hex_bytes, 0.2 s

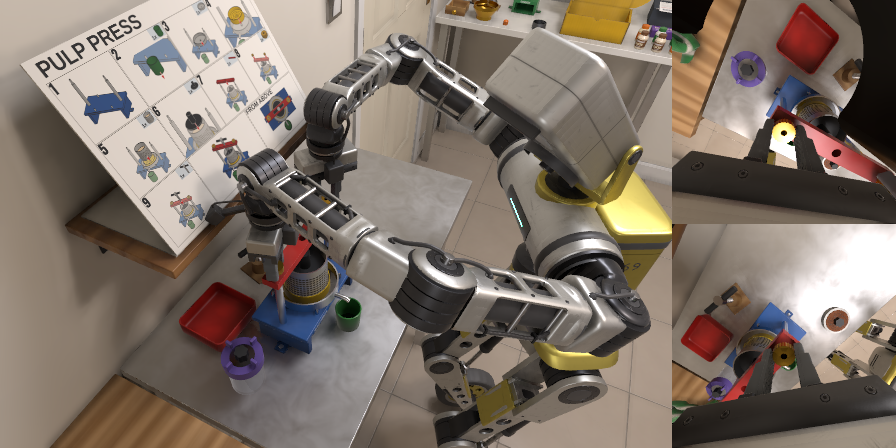R -25 647 719, -1 100 1, 89 1 45, 28. L -113 648 544, -2 100 1, 15 -1 99, 29. Base. Camera 894, -1 71 71, 100 1 0

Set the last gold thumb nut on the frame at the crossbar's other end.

7FE7FD828843850AB6D658087FC8277F8866C8ED69800800800
